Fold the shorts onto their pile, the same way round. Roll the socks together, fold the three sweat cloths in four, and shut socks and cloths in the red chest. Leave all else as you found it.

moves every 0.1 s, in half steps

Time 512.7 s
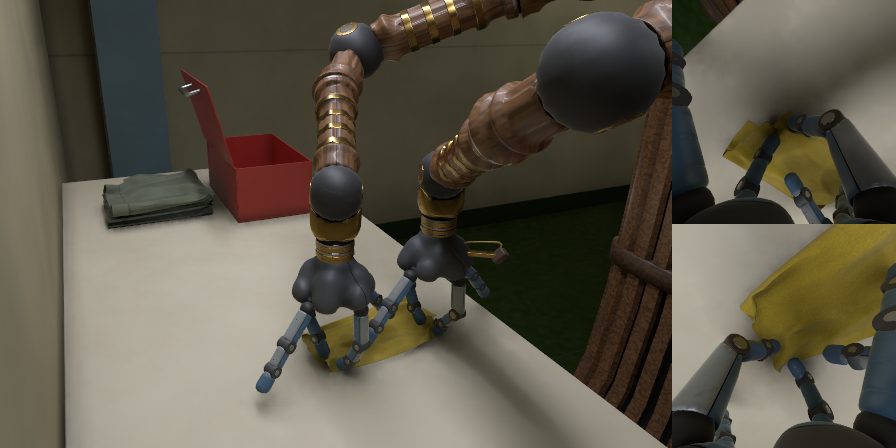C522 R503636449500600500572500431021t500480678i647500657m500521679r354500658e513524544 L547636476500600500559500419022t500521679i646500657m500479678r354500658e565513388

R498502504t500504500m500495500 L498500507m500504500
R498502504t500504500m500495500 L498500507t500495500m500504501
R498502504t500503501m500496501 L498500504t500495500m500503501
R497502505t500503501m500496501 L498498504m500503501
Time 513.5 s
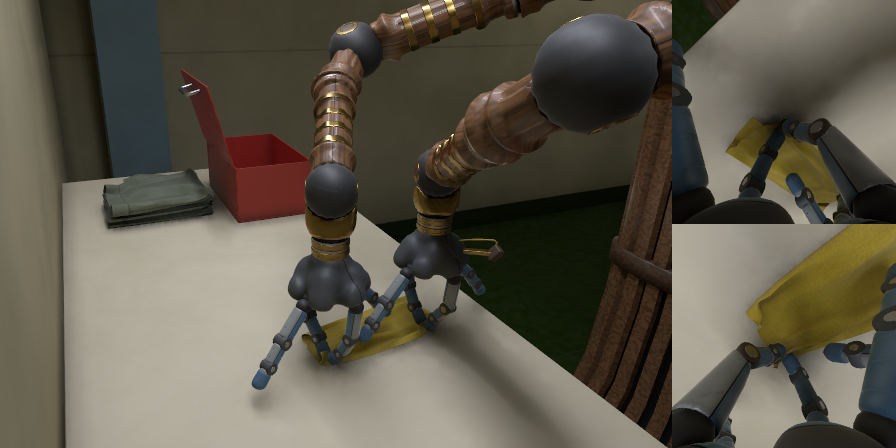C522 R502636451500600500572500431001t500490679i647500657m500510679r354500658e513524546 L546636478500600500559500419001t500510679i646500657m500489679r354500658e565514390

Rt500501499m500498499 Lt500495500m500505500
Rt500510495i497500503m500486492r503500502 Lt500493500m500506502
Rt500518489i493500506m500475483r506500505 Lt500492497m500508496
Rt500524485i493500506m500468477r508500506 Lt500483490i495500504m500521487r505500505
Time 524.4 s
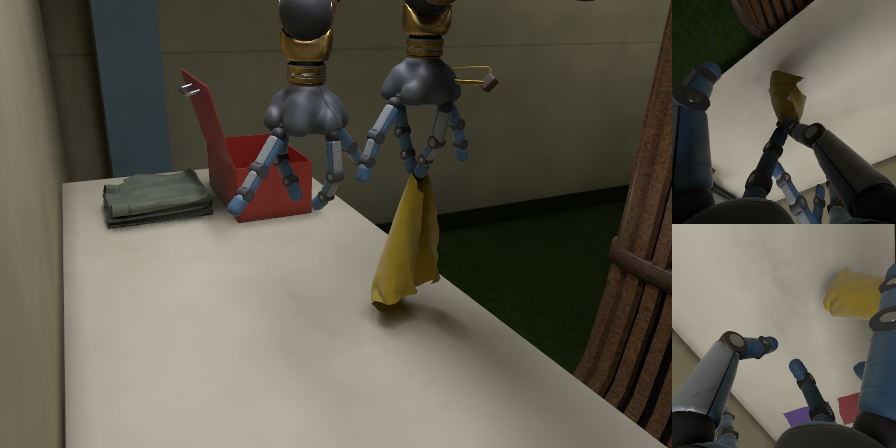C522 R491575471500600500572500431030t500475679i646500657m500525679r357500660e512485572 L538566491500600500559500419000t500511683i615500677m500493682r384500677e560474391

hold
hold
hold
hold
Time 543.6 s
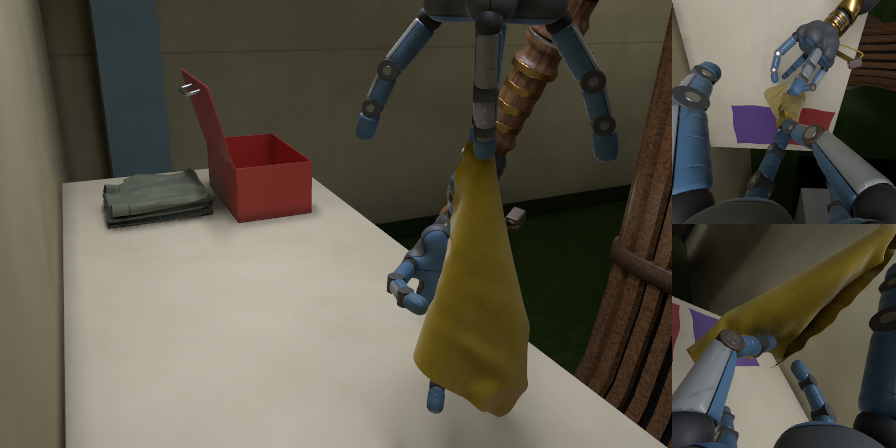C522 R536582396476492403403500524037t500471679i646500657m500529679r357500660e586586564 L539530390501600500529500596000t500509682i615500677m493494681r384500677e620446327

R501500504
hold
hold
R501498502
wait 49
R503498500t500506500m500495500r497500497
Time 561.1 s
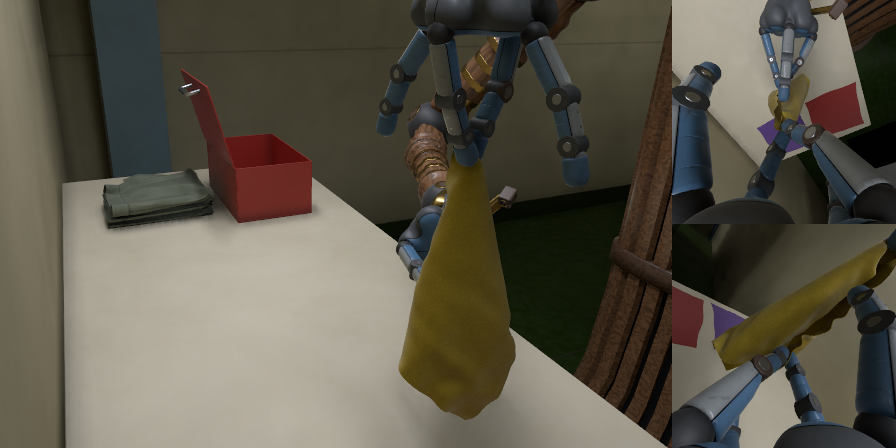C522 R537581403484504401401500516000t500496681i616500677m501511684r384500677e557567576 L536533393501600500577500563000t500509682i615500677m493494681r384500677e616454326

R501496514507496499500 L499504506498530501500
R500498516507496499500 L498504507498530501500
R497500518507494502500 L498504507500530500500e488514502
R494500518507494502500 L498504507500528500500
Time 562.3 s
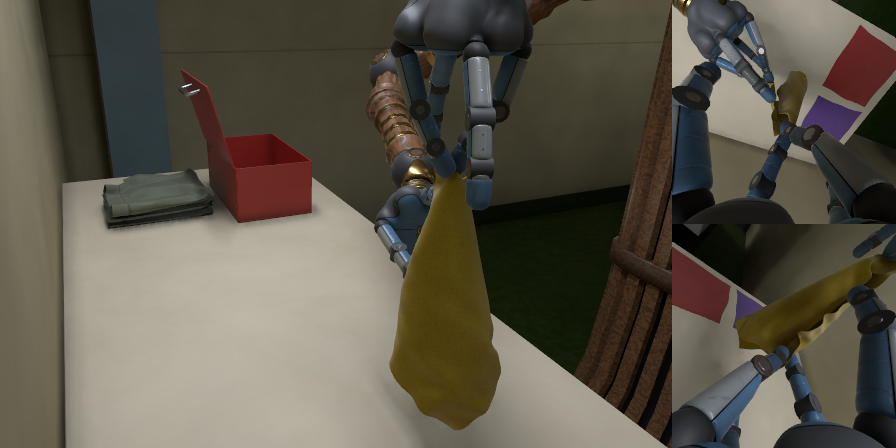C522 R533582414496521402400495503000t500496681i616500677m500511684r384500677e534538583 L533537397500600500600500500000t500505680i615500677m490495681r384500677e611461327

R497500518508494504500 L498504507498528501500
R494500518507494502500 L498504507500528500500
R494500518508494501500 L498506507500528500500
R489498522511492504500 L496508508500528500500e487512506
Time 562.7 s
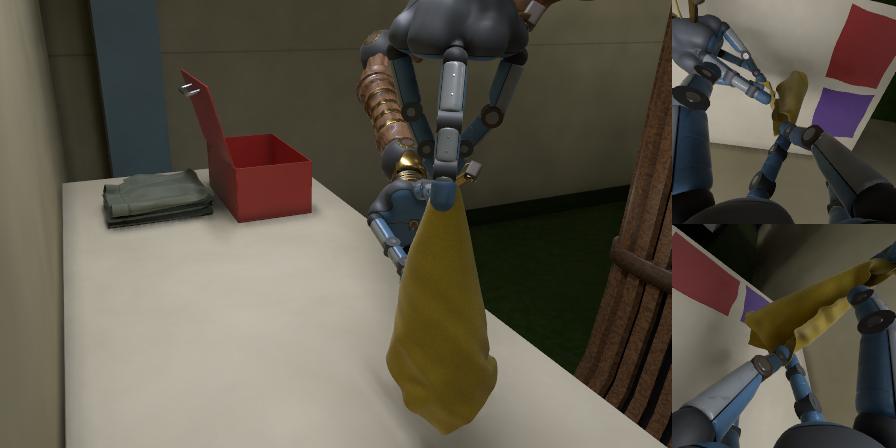C522 R532583418500527404400494498000t500497680i616500677m501511684r384500677e530529584 L532538398500600500598500478000t500505680i615500677m490495681r384500677e609464328

R486496527515490506500 L493510511500530500500e483506511
R481494531517488505500t500524485 L493512511500530500500
R482494529517488505500 L495512509500528500500
R482494529518490506500 L495510509501528502500
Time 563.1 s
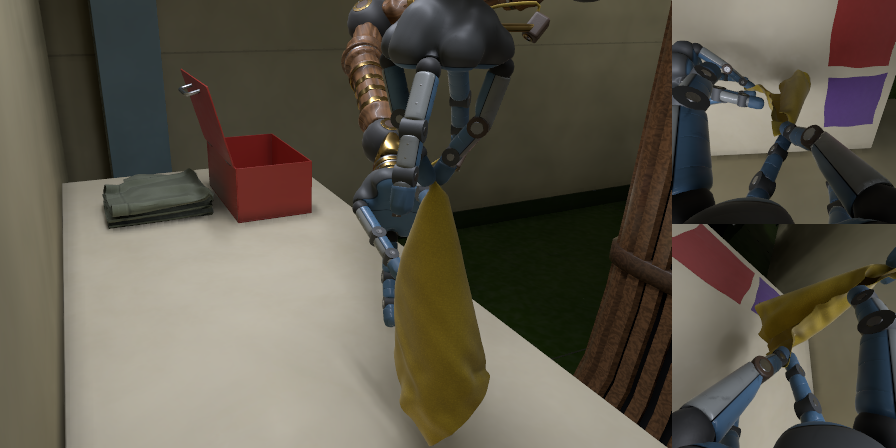C522 R527583425506538408401490489000t500498680i616500677m500512684r384500677e522511584 L530541401501600500590499457000t500505680i615500677m490495680r384500677e606466329

R484496528518490506500 L494510512500528503500
R480496529518488506500 L495512509498528501500
R482494529517488505500 L495512509500528500500
R482494529517488505500e490440490 L493510511500528500500e483508511
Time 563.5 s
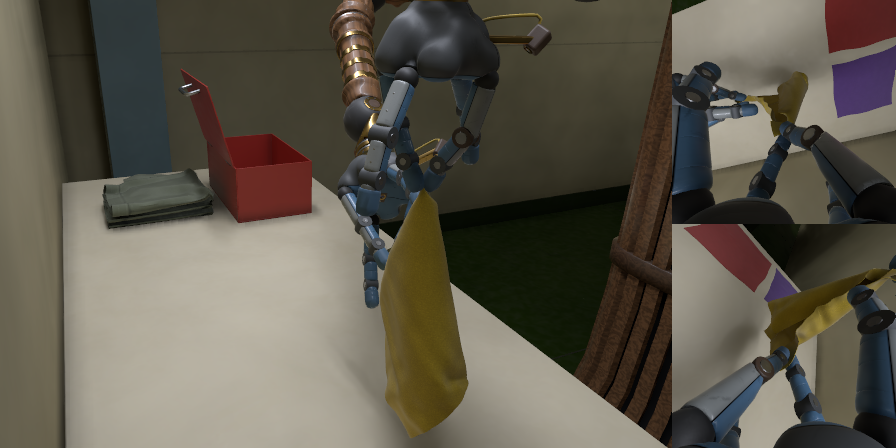C522 R523582432512549414403488480000t500498680i616500677m500512684r384500677e517493582 L528544403500600500579500438000t500505680i615500677m490495680r384500677e603469331

R481496531516488508500e490442487 L494510512500528500500
R475494533519484511500e487428477 L493516513501524502500t500484488m512526481
R469488532523480513500e488424472 L488518514501518502500m514524483
R467484532524480514500e489422467 L487516516500516500500
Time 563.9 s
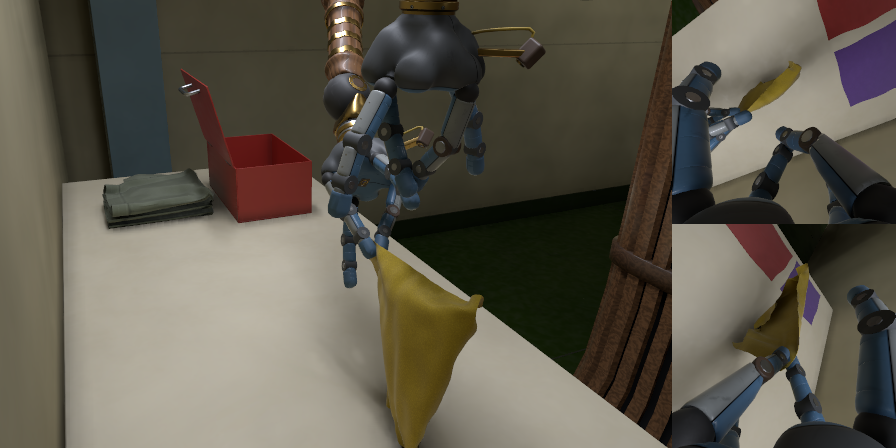C522 R517581440517562423407484467000t500498680i616500677m500512684r384500677e516477578 L525547406500600500566500425000t500497675i615500677m486504675r384500677e600471333

R467486532522480515500e492430468 L490518516500516500500t500509504i505500498m514491504r496500498
R467484532522480515500e495440468 L490518516501514502500i516500492m514490504r485500492
R468486533522480515500e497454474 L491518517501514502500i521500488r479500488
R468486531522480515500 L489518519498516501500t500500499i512500493m514502498r487500493
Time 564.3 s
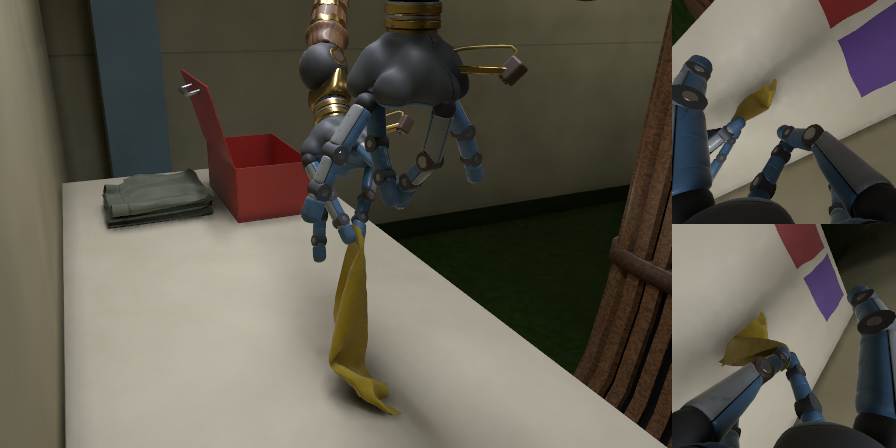C522 R510579448519576438415481451000t500498680i616500677m501512685r384500677e515463573 L522552410500600500556500417000t500500675i628500671m486501675r372500671e596474336

R468486531522480515500 L488518517498514501500t500501500i493500504m513501499r509500505
R472482525521480514500e497462467 L491516515501510502500t500504502i492500505m513497502r508500505
R475480520521482514500e496476470 L492514512t500506503m512494503r506500503
R478480515521484514500e496482473 L492514512500502500500t500507503i504500497r494500497
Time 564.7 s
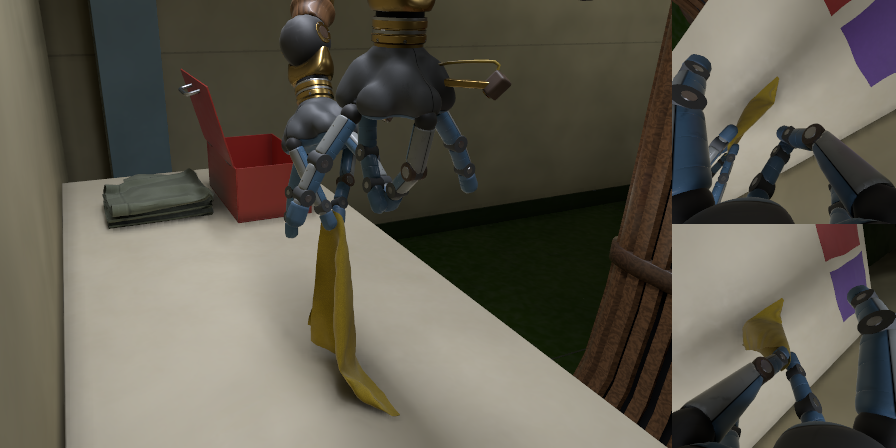C522 R503576454518586453426481436000t500498680i616500677m501512685r384500677e515453568 L519556413500600500550500413000t500499675i625500672m486501674r376500673e592476339

R478480515520484512500e495488478 L493514513500502500500i508500495r492500495
R477480516520484512500e494494479 L493514513t500506503i507500496
R480480516521484514500e494498479 L490514513500502503500t500506503m511494503
R478482515521484514500e494500479 L490514513t500507503i501500500r499500499
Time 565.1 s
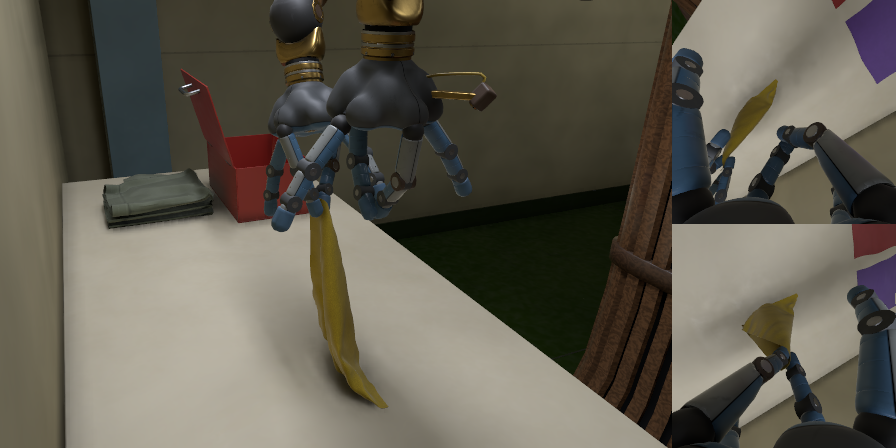C522 R497572459514594469436485425000t500498680i616500677m500512685r384500677e515450565 L516559416500600500548500413000t500500674i633500668m486501673r368500668e589479341

R478482515520484512500e492504481 L493514513500502500500i499500501
R482478512520486512500e491504479 L492514512500502500500t500508503i499500500m510493504
R485476510520486512500e491504476 L492514512i501500499
R486476508520486512500e490508475 L493514513t500508504i501500499m510492505r500500501
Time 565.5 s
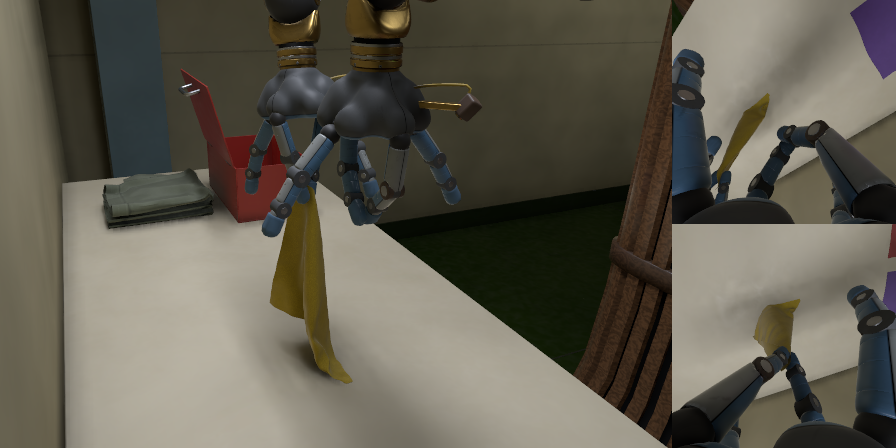C522 R491568462508598484446491416000t500498680i616500677m500512684r384500677e514449562 L514563419500600500547500412000t500500673i632500668m486502672r368500668e586481344

R486478508519488511500e490510477 L494512512t500508504i499500500
R492486503513494507500e492506481 L497506505t500508504i499500501m509491505r501500501
R500494500505498503500 Lr499500499
L503498500r497500498
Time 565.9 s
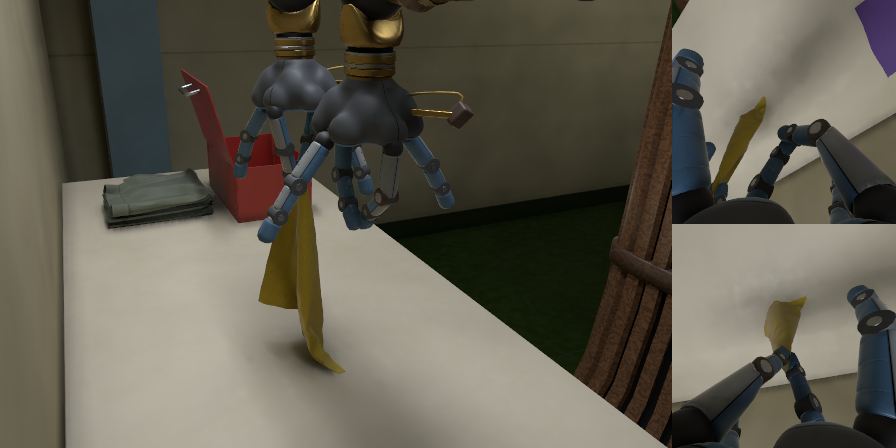C522 R489565464503600494452496413000t500498680i616500677m500512684r384500677e514450559 L512565421500600500547500412000t500501672i632500668m486501671r368500669e584482346

Li499500500r499500499
Li500500499
Lt500514505i513500490m509485506r490500492
R505500496 Li509500494m509486506r493500495
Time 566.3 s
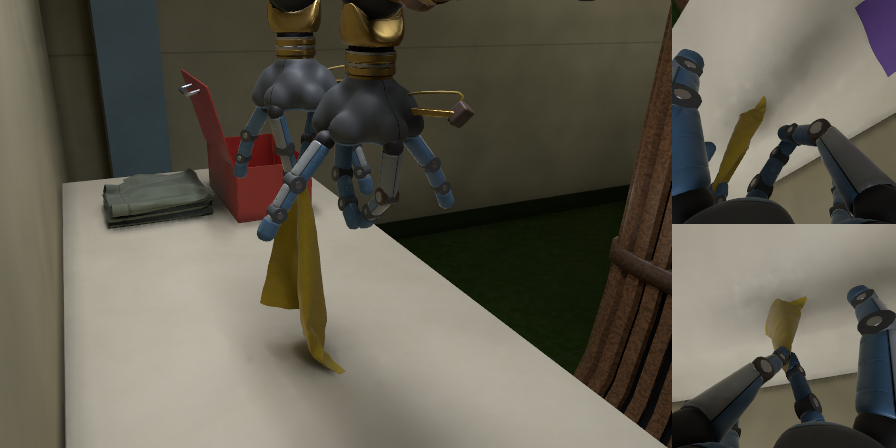C522 R489565464503600494452496413000t500498680i616500677m500512684r384500677e514450559 L512565421500600500547500412000t500503673i634500667m486500671r365500667e584482346

Lt500512504i503500498r498500498
Lt500499499m504502499r501500501
Lt500488494i495500503m503517490r502500502
R504498499 Lt500480488i492500506m503527481r507500505
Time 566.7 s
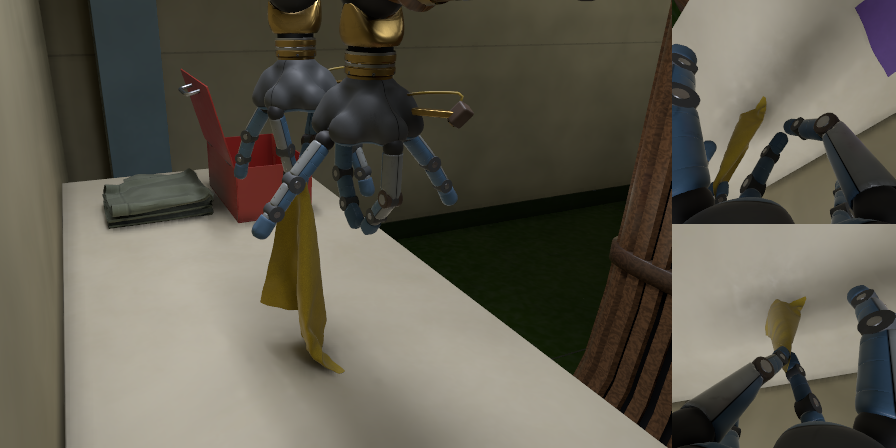C522 R489565464503600494452496413000t500498680i616500677m500512684r384500677e514450559 L512565421500600500547500412000t500511675i636500665m496493674r361500664e584482346

Lt500484490i492500505m502522484r507500505
Lt500492495i492500505m502512492r508500506
Lt500499499i492500505m502503498r508500505
Lt500505503i492500505m502494504r508500505
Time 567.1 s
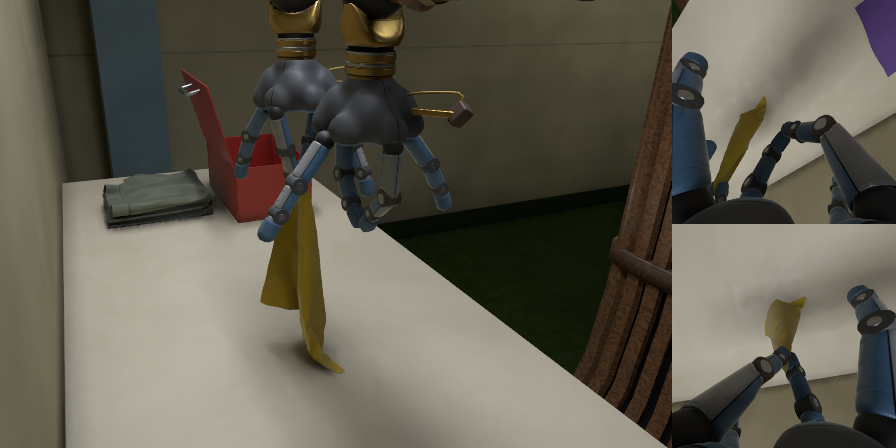C522 R489565464503600494452496413000t500498680i616500677m500512684r384500677e514450559 L512565421500600500547500412000t500509675i627500671m496495673r369500670e584482346

Li491500505r502500501
Li498500501r499500499
Lt500495497i505500497m501506496r497500497
Lt500486492i506500496m501519487r498500499
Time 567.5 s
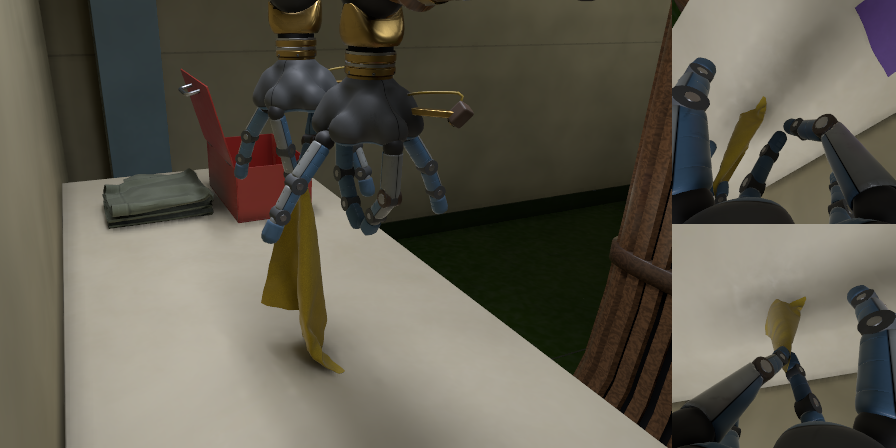C522 R489565464503600494452496413000t500498680i616500677m500512684r384500677e514450559 L512565421500600500547500412002t500512677i622500674m498491676r373500672e584482346

Lt500482489i501500499m501526482r503500501
Lt500486491i494500503m501521485r508500504
Lt500493495i491500504m501512492r508500505
Lt500499499i491500504m501503498r509500504
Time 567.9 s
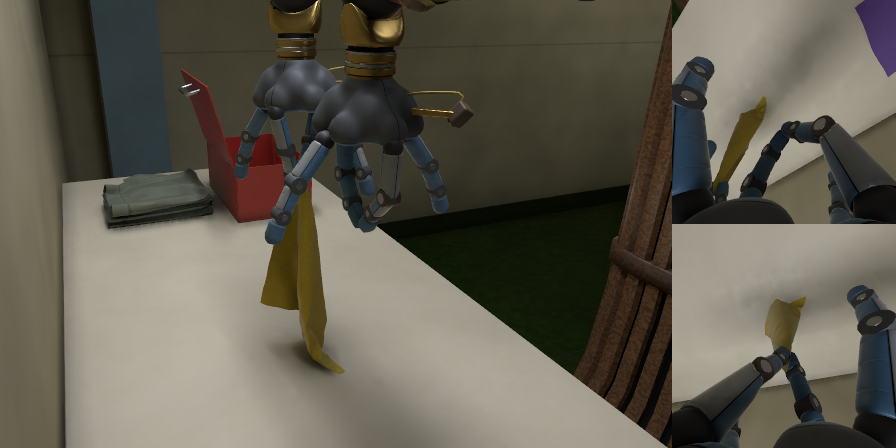C522 R489565464503600494452496413000t500498680i616500677m500512684r384500677e514450559 L512565421500600500547500412000t500508675i621500674m498495674r378500674e584482346

Lt500505502i491500504m501495503r509500504
Li500500501m501494503r502500500
Li508500497r493500497
Lt500496498i513500494m500505497r488500494
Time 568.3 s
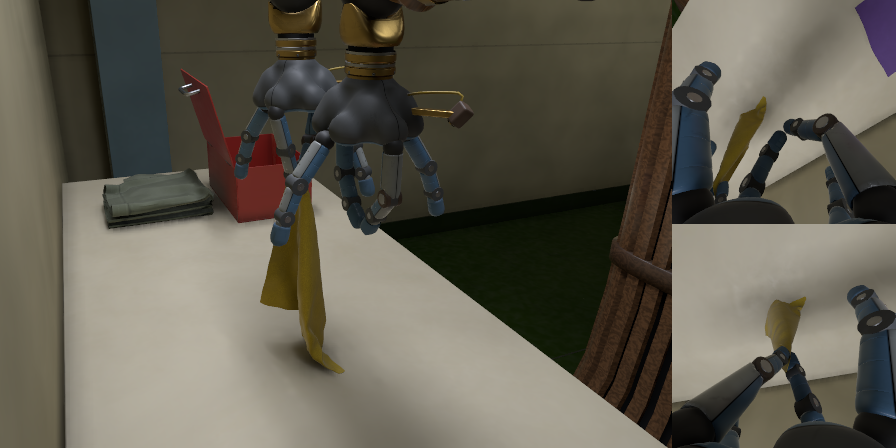C522 R489565464503600494452496413000t500498680i616500677m500512684r384500677e514450559 L512565421500600500547500412003t500513677i617500676m499490677r382500676e584482346

Lt500487492m501518488
Lt500481489i502500499m501526482r499500499
Lt500485491i496500502m501521485r506500503
Lt500492495i491500505m501512492r509500504
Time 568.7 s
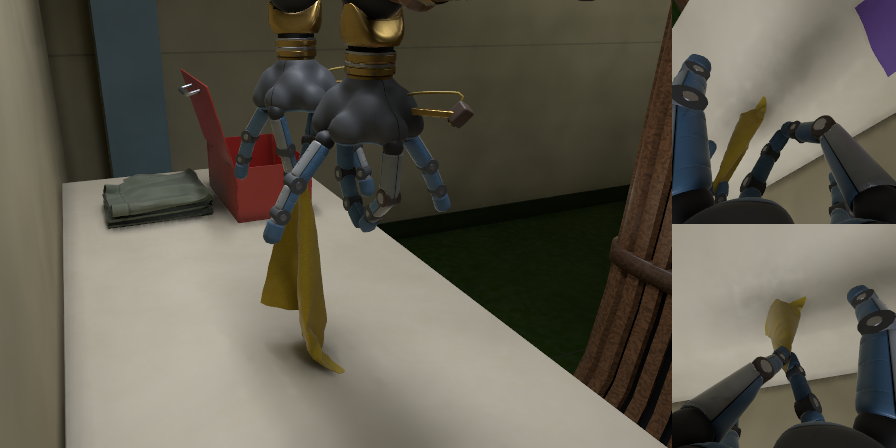C522 R489565464503600494452496413000t500498680i616500677m500512684r384500677e514450559 L512565421500600500547500412000t500508675i625500673m499495674r376500673e584482346

Lt500499499i491500504m501503498r509500504
Lt500505502i491500504m501495503r509500504
Li499500500r501500501
Li507500496r493500497
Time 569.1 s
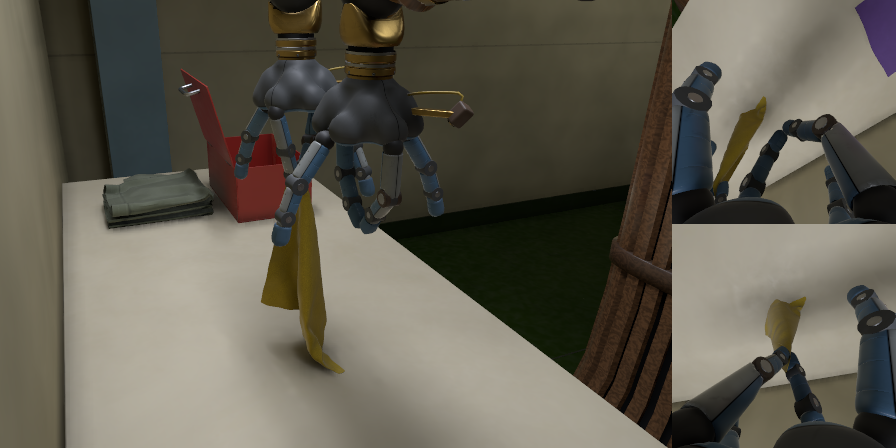C522 R489565464503600494452496413000t500498680i616500677m500512684r384500677e514450559 L512565421500600500547500412001t500512676i615500677m499491676r386500677e584482346

Lt500496498i513500494m500506497r487500494
Lt500487493i510500495m500518488
Lt500481489i502500499m500526482r497500499
Lt500485491i496500502m500521485r505500502
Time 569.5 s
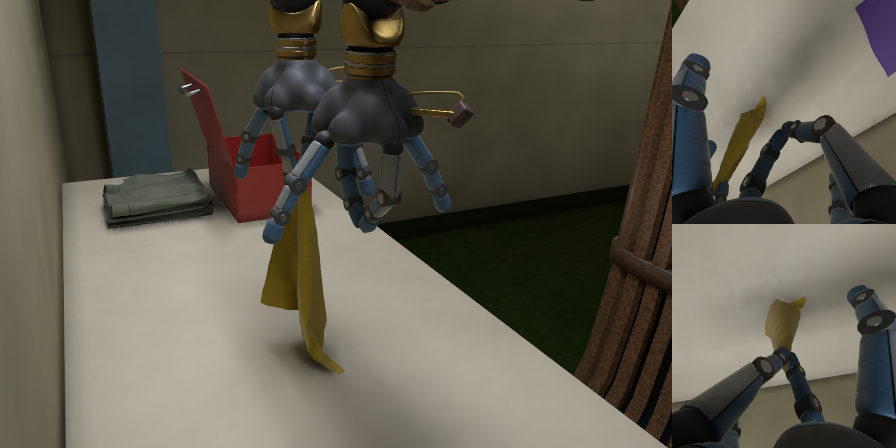C522 R489565464503600494452496413000t500498680i616500677m500512684r384500677e514450559 L512565421500600500547500412000t500508675i626500672m499494674r374500672e584482346

Lt500492495i491500505m500513492r509500505
Lt500499499i491500504m500504498r509500504
Lt500505502i491500504m500495502r509500504
Li498500500r501500500
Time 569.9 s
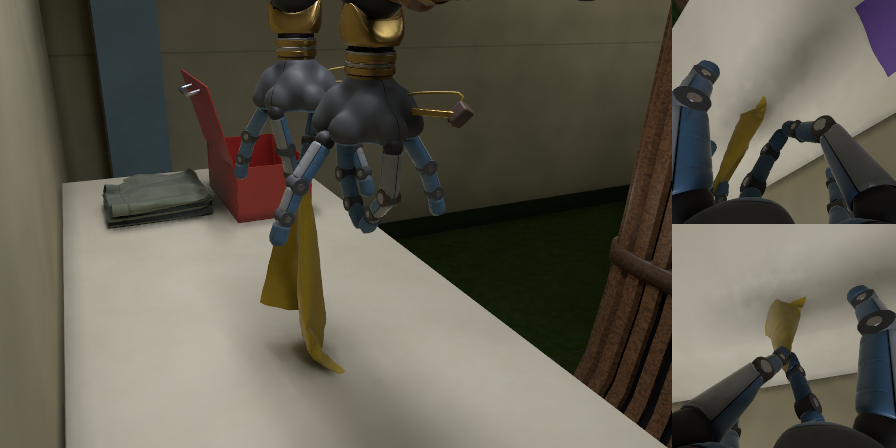C522 R489565464503600494452496413000t500498680i616500677m500512684r384500677e514450559 L512565421500600500547500412000t500510676i616500677m499493675r384500677e584482346

Lt500503501i507500496r493500496
Lt500494496i512500494m500509494r487500494
Lt500485491i509500496m500521486r491500495
Lt500482489i501500500m500525483r499500500
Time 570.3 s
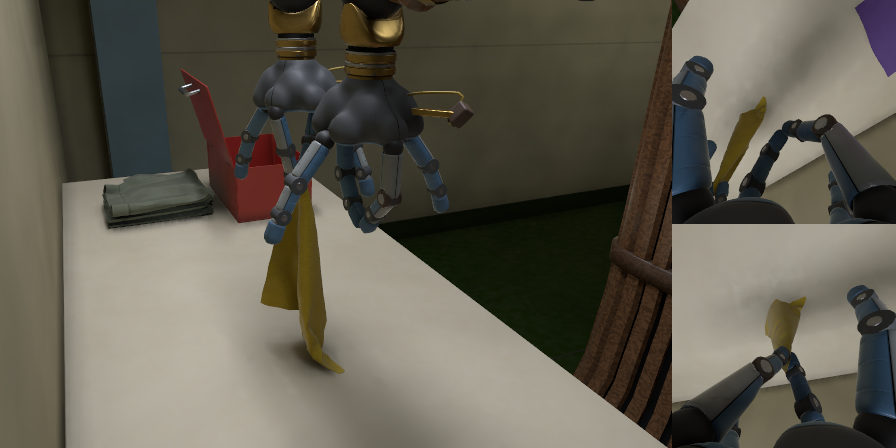C522 R489565464503600494452496413000t500498680i616500677m500512684r384500677e514450559 L512565421500600500547500412000t500509675i625500672m499494674r375500673e584482346

Lt500487493i491500504m500518488r507500504
Lt500494496i491500504m501509494r509500504
Lt500501500i491500504m501500500r509500504
Lt500504502i493500503m500495503r506500503
